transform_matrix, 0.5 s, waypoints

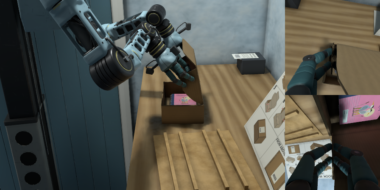R 470 -83 162, 64 -23 -73, 37 93 4, 0, tips 18 -6 130, 19 7 130, -19 7 130, -19 -7 130. L 516 109 168, 53 -6 -85, -4 -100 5, 0, tips 19 7 131, 19 -6 131, -19 -8 130, -19 5 131. Base. Camera 190 -1175 610, 10 91 -40, 99 -13 -5
right matrix: -0.671 0.371 0.642 0.470 0.295 0.928 -0.229 -0.083 -0.680 0.036 -0.732 0.162; gripper: 0.000; thumb: 0.018 -0.006 0.130; index: 0.019 0.007 0.130; middle: -0.019 0.007 0.130; ring: -0.019 -0.007 0.130
left matrix: 0.849 -0.045 0.526 0.516 -0.014 -0.998 -0.063 0.109 0.528 0.046 -0.848 0.168; gripper: 0.000; thumb: 0.019 0.007 0.131; index: 0.019 -0.006 0.131; middle: -0.019 -0.008 0.130; ring: -0.019 0.005 0.131
base: 0.000 0.000 0.000

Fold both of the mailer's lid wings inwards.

right matrix: -0.388 0.361 0.848 0.442 0.232 0.929 -0.289 -0.077 -0.892 0.085 -0.444 0.135; thumb: 0.018 0.009 0.122; index: 0.019 -0.015 0.117; middle: -0.019 -0.016 0.117; ring: -0.019 0.015 0.118
left matrix: 0.614 -0.061 0.787 0.487 0.044 -0.993 -0.111 0.115 0.788 0.103 -0.607 0.141; thumb: 0.019 -0.007 0.123; index: 0.019 0.017 0.117; middle: -0.019 0.014 0.118; ring: -0.019 -0.016 0.118
